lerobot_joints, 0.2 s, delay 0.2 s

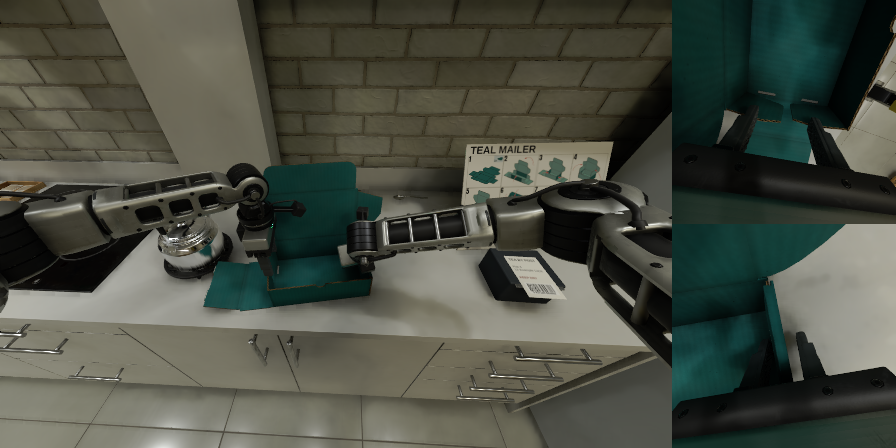R joints 81 19 -110 92 -132 70 78, 515 -74 853, 49 -11 -86, 13 -97 20, 31. L joints 78 37 -88 92 -101 84 -29, 473 159 905, 1 0 -100, -100 -9 -1, 62. Torso joints 443. Base. Head 0 41. Camera 122 0 1324, 75 0 -66, 0 -100 0
{"right_j1.pos": 81.2, "right_j2.pos": 19.3, "right_j3.pos": -110.5, "right_j4.pos": 92.3, "right_j5.pos": -132.4, "right_j6.pos": 70.2, "right_j7.pos": 78.1, "right_grip.pos": 28, "left_j1.pos": 77.6, "left_j2.pos": 36.7, "left_j3.pos": -88.3, "left_j4.pos": 92.2, "left_j5.pos": -100.7, "left_j6.pos": 84.3, "left_j7.pos": -29.2, "left_grip.pos": 56, "t1.pos": 443.4, "forward.pos": 0.0, "left.pos": 0.0, "turn_left.pos": 0.0, "pan.pos": 0.0, "tilt.pos": 41.3}

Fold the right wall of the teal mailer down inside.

{"right_j1.pos": 79.1, "right_j2.pos": 25.1, "right_j3.pos": -107.2, "right_j4.pos": 94.5, "right_j5.pos": -132.4, "right_j6.pos": 60.7, "right_j7.pos": 78.7, "right_grip.pos": 22, "left_j1.pos": 76.9, "left_j2.pos": 36.6, "left_j3.pos": -88.7, "left_j4.pos": 91.6, "left_j5.pos": -100.8, "left_j6.pos": 83.9, "left_j7.pos": -29.5, "left_grip.pos": 57, "t1.pos": 442.9, "forward.pos": -0.1, "left.pos": 0.0, "turn_left.pos": 0.0, "pan.pos": 0.0, "tilt.pos": 41.3}
